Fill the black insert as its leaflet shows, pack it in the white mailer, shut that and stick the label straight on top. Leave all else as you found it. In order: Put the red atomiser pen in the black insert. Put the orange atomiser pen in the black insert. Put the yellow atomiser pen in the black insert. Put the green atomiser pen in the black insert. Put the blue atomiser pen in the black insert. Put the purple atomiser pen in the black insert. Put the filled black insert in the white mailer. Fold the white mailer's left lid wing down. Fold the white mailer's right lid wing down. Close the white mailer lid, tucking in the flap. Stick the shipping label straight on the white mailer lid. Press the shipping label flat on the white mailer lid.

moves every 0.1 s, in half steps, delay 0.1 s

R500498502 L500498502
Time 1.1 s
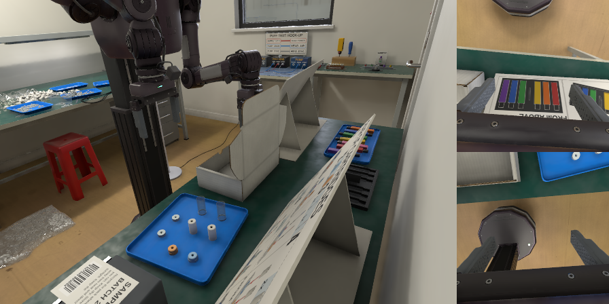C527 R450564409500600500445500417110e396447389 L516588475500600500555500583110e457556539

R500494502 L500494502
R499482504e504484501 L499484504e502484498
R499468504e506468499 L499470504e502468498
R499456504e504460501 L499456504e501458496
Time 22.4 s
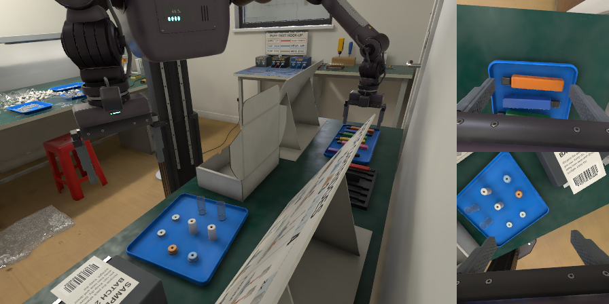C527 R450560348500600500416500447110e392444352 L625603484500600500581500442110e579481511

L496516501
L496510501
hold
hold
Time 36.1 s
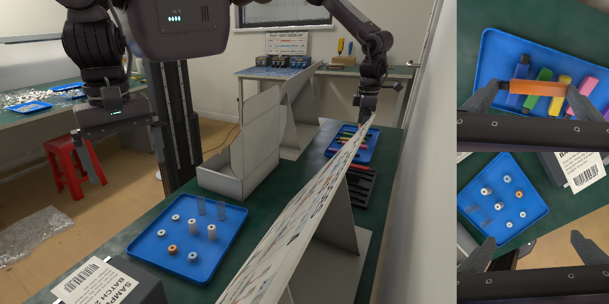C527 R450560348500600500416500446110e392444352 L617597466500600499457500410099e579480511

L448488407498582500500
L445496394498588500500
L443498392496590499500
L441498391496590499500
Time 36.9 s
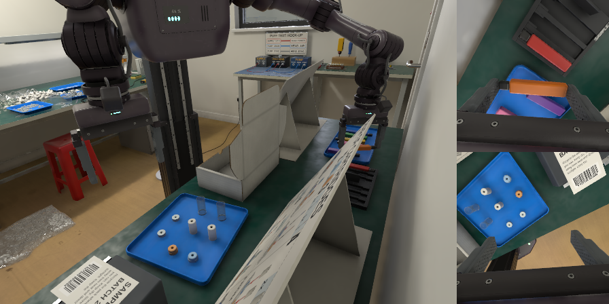C527 R450560348500600500416500446110e392444352 L593596420499600495402500522099e581505492

L460506429496564497500
L472512452498546498500
L484522475498524500500
L492526488498506500500
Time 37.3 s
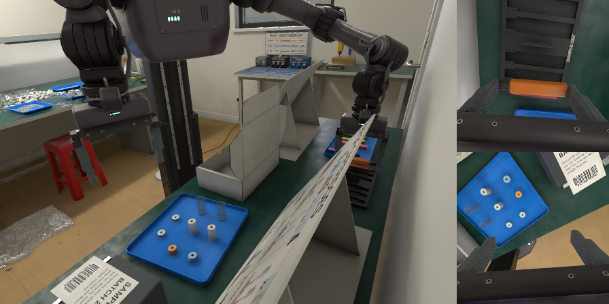C527 R450561348500600500416500446110e392444353 L587599408498600495417502556099e581510483

L494518499
hold
hold
L500500502500500500500
L500508500
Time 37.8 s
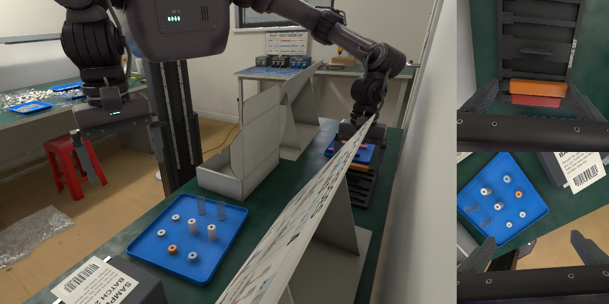C527 R450560348500600500416500447110e392444353 L586601407498600494417502556099e580511482

L500518500
L500514502
L497506504
L497502506500502500500
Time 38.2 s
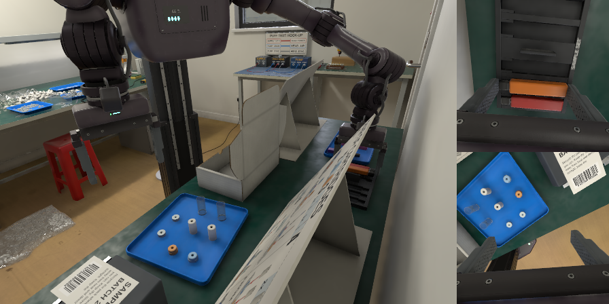C527 R450561348500600500416500447110e392444353 L587604407498600494417502556099e580512481

L497500507
L497502507
L499502506
L499504504507500497500
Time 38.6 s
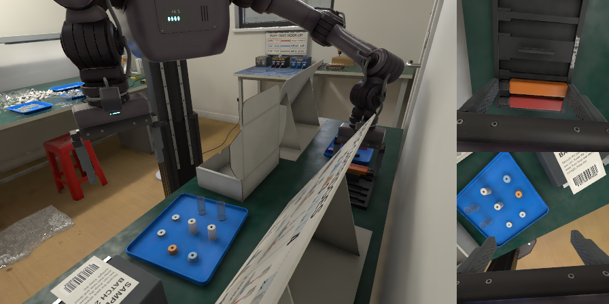C527 R450561348500600500416500446110e392444353 L586605408498600494417502556099e580512482

L500504500511500496500
L498500498507500497500
L498498498
hold
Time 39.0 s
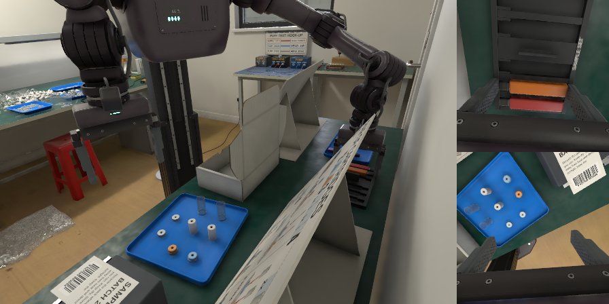C527 R450561348500600500416500446110e392444352 L586606408500600500417500556099e579514478

hold
hold
L500498502500500500511
hold
hold
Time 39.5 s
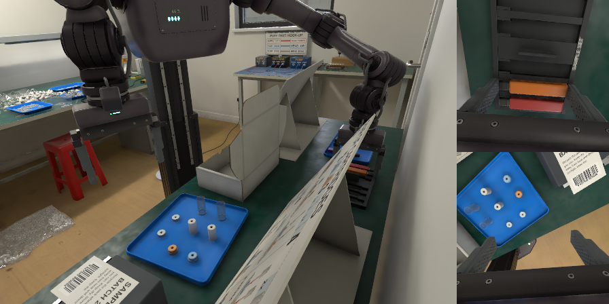C527 R450560348500600500416500447110e392444353 L586606408500600500417500556099e579514478

hold
L498498502
hold
L498494502
L499474504
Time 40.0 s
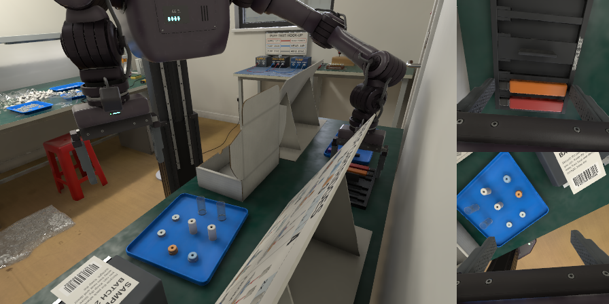C527 R450561348500600500416500447110e392444353 L586606408500600500417500556110e580513479

L502456511500492500500e513474507
L508458524500462500500e513470517
L511470537500432500500
L513484547500416500500
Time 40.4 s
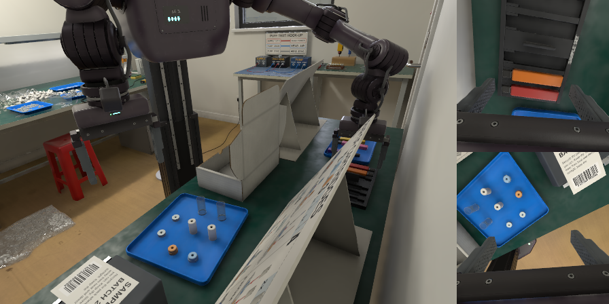C527 R450561348500600500416500446110e392444353 L588598411500600499408500539110e582508484

L517496552500408500500
L516500554500406500500
L516498554500404500500
L518498554500404500500
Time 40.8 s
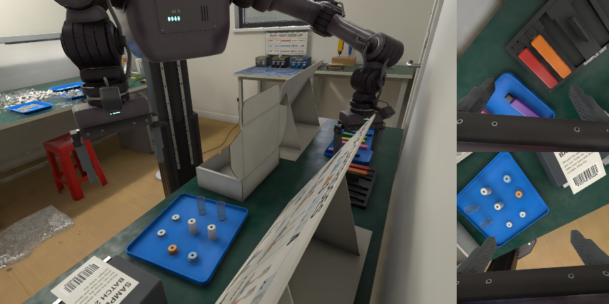C527 R450560348500600500416500447110e392444353 L591597423500600500405500469110e581504494

L516498554500406500500
L516498554500406500500
L517498552500406500500
L516498554500406500500
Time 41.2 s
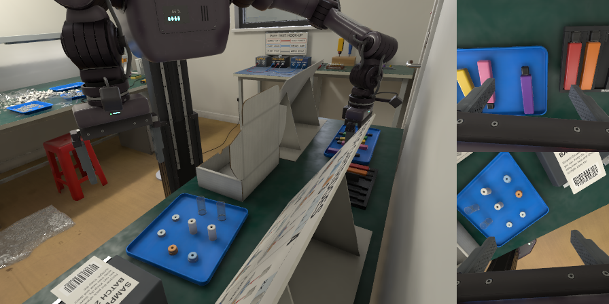C527 R450560348500600500416500447110e392444352 L596597435500600500450500413110e580498502

L518498554500404500500
L516498554500404500500
L516498554500406500500
L516498554500406500500
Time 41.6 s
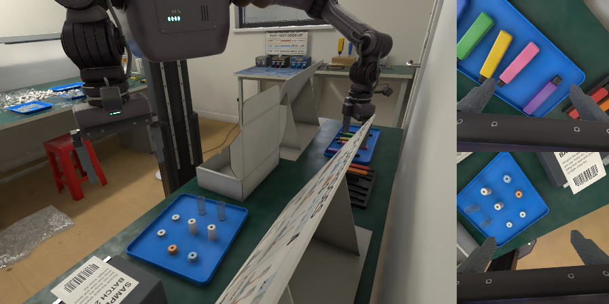C527 R450560348500600500416500446110e392444352 L600597447500600500522500402110e580489508

L517500552500406500500
L513502547500408500500
L511506541500416500500
L509516530500446498500
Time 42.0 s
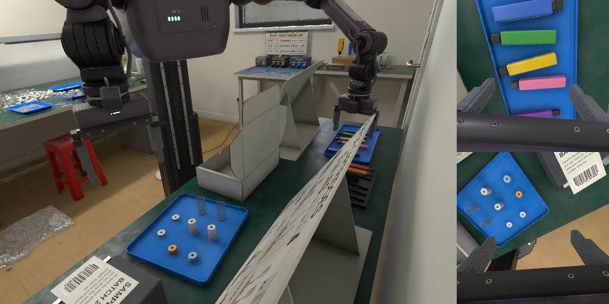C527 R450560348500600500416500447110e392444352 L604597457500600500580500440110e579481511

L504522521500476498500
L500514510
hold
hold
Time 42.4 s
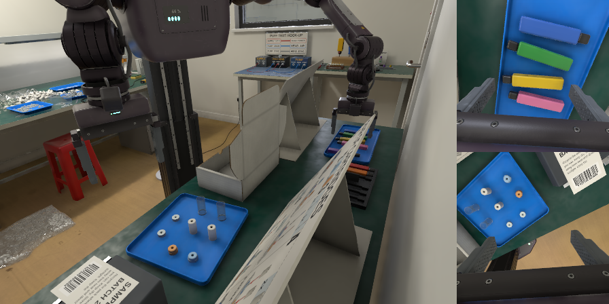C527 R450560348500600500416500447110e392444352 L605601461500600500590500456110e579482511

L496500501
L498508502500500500500
L498516500
L498518500
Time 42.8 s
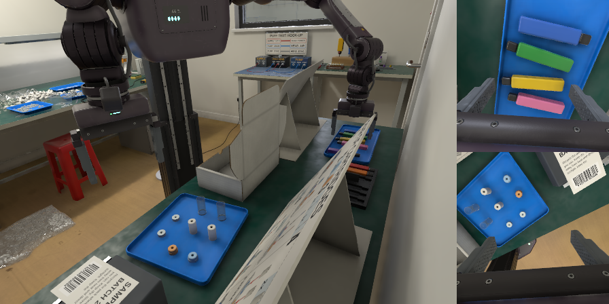C527 R450560348500600500416500446110e392444352 L605603461500600500590500456110e579484510

L498518502
hold
hold
L498500500
hold
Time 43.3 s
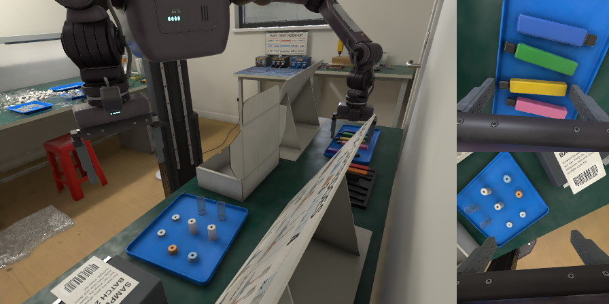C527 R450560348500600500416500447110e392444352 L605606461500600500590500456110e579486510

L498500500500500500491
hold
hold
L500498500498500498491
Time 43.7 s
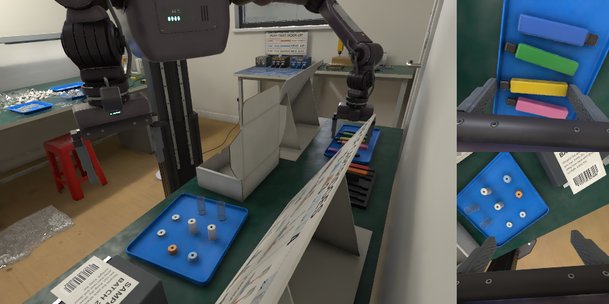C527 R450560348500600500416500446110e392444352 L605606461499600500590501456101e579487510

hold
L498500502500500500491
L498500502
hold
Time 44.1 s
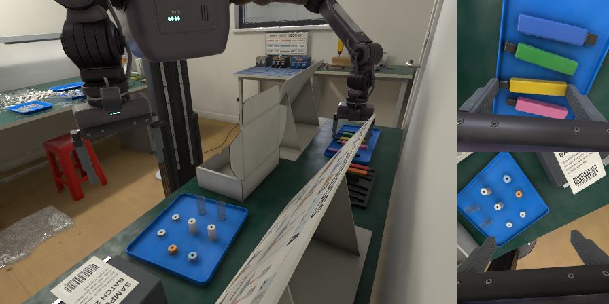C527 R450560348500600500416500446110e392444352 L605606461499600500590501456099e579487510

L498496500
L496474497
L495452493500504498500
L490452478500532500500
L483462462498564500500
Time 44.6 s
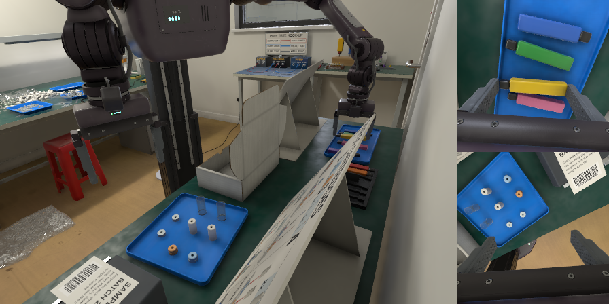C527 R450560348500600500416500446110e392444352 L605599460500600500587500451099e579482511

L479478449498584500500
L476492443498594500500
L475498438498598500500
L475498440498600500500
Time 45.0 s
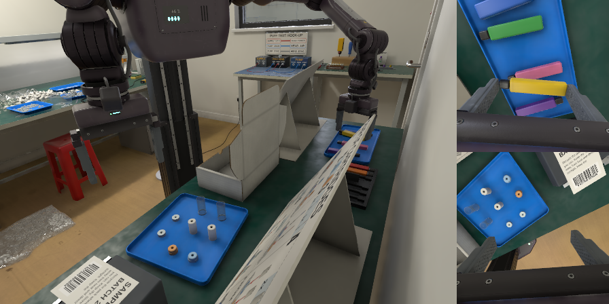C527 R450560348500600500416500447110e392444352 L600596448500600499539499408099e580489508

L473498440498598500500
L473498438498598498500
L475498438496600497500
L475498438496598497500
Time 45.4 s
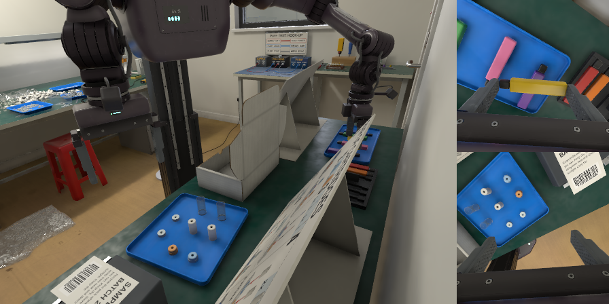C527 R450560348500600500416500446110e392444352 L595596434499600498464498407099e580499501

L473498438496598497500
L473498440498600498500
L475498440496600497500
L475498438496598497500
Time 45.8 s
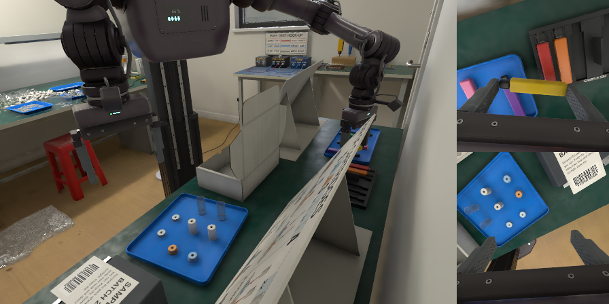C527 R450560348500600500416500447110e392444352 L589596420499600497409497459099e581506491

L475498440497598495500e507512442
L474500442497598495500e509502443
L480502454496588497500
L484506464496574497500
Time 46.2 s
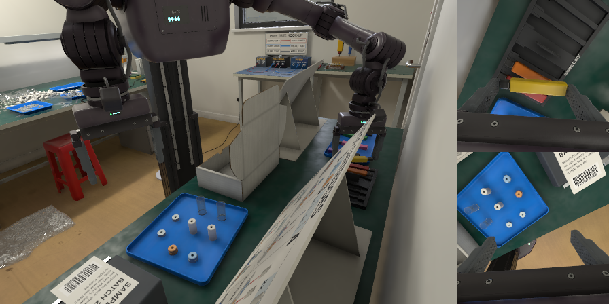C527 R450561348500600500416500447110e392444353 L584596406498600495405500532099e582508480

L488518475498544498500
L492526486
L495518493
hold
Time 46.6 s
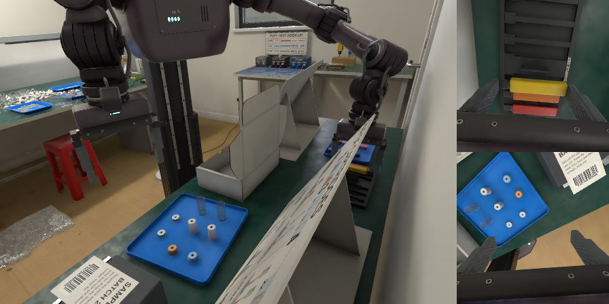C527 R450561348500600500416500446110e391444353 L582600402498600495417501556099e581511476

hold
hold
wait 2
L500500502
hold
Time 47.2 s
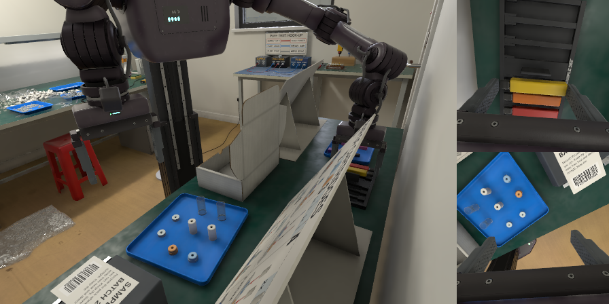C527 R450561348500600500416500447110e391444353 L582601401498600495417501556099e581511476

hold
hold
L499510506500502500500
L499520508
L497516506
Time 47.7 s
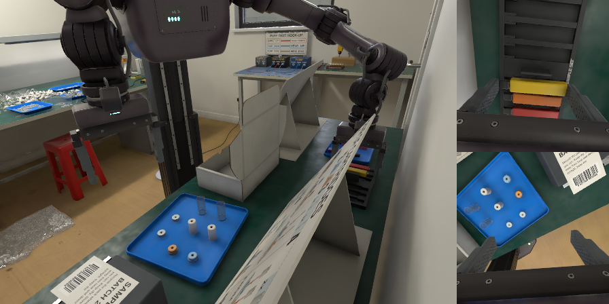C527 R450561348500600500416500446110e391444353 L582603402498600495418501557099e581511476

L497506504
L497500504
L499500506
L499500508
